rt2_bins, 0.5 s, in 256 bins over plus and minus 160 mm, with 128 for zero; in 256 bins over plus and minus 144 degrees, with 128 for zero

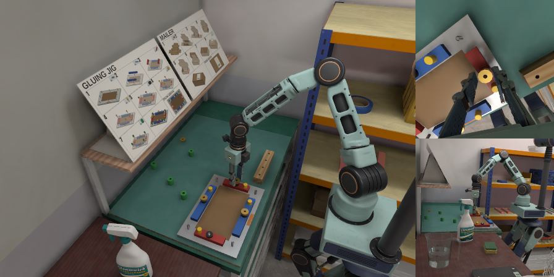R 473 -38 82, 1 -1 -100, -31 -95 0, 35. Base. Camera 186 829 1010, 34 -71 -62, -91 -41 -3

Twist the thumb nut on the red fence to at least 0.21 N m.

0 128 128 128 128 128 92 255 128 128 128
